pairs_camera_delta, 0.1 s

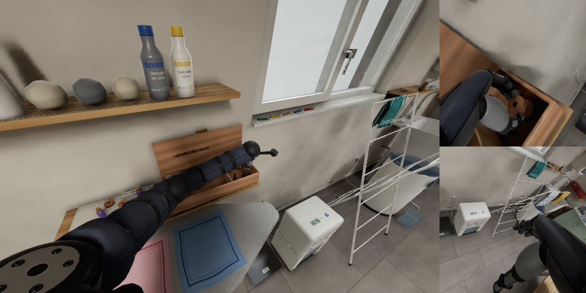R 584 145 33, 0 83 56, 44 -51 74, 96, tips 15 -12 123, 21 106 124, 4 106 125, -13 107 122, -28 104 102. L 137 109 772, 0 81 59, -2 59 -81, 30, tips 15 -24 124, 24 -69 125, 6 -70 125, -10 -43 56, -22 -42 50. Base. Head 26 34. Camera 1580, 0 -83 -56

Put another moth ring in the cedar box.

R: position x=+0 y=+0 z=+0 | L: position x=+0 y=+6 z=+4 grip=-15 thumb thumb_x=+1 thumb_y=-14 thumb_z=-3 index index_x=-2 index_y=+7 index_z=-1 middle middle_x=+0 middle_y=+8 middle_z=-3 ring ring_x=+0 ring_y=+0 ring_z=+0 little little_x=+0 little_y=+0 little_z=+0 | head pan=-0.1 tilt=+0.1
